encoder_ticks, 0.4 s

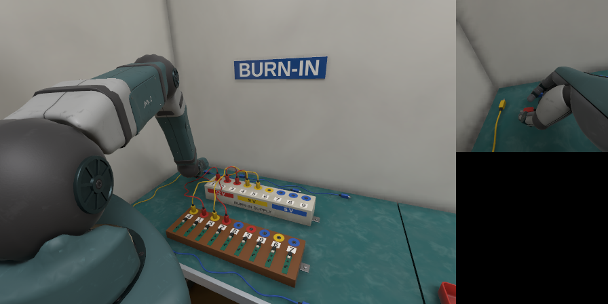R joints -43 74 80 -35 65, 569 518 52, 5 79 -62, 100 -7 0, 14, tips 15 27 124, 16 67 126, 6 43 75. Torso joints 734. Base. Camera 62 -236 508, 64 66 -39, 70 -71 -6
1564,2892,2962,1651,2787,14,15,27,124,16,67,126,6,43,75,734,0,0,2048

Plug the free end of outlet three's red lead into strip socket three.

1565,2916,2943,1646,2786,14,15,26,124,15,67,126,6,43,75,734,0,0,2048
